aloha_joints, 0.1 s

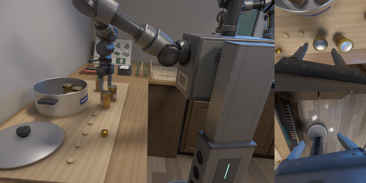R joints 139 28 -97 131 -71 43 -161, 353 -160 335, 0 0 -100, 0 -100 0, 110. L joints 12 122 -36 135 -54 9 4, 244 534 144, 0 0 -100, 86 -51 0, 78. Torso joints 748. Base. Camera -723 521 508, 91 -16 -37, -14 -99 7
[0.217, 2.131, -0.623, 2.362, -0.935, 0.151, 0.067, 0.71, 2.428, 0.482, -1.694, 2.294, -1.232, 0.745, -2.814, 1.00, 0.748, 0.000, 0.000, 0.000]

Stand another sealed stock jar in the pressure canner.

[0.187, 2.064, -0.650, 2.353, -0.930, 0.069, 0.060, 0.71, 2.428, 0.483, -1.693, 2.295, -1.232, 0.745, -2.814, 1.00, 0.748, 0.000, 0.000, 0.000]
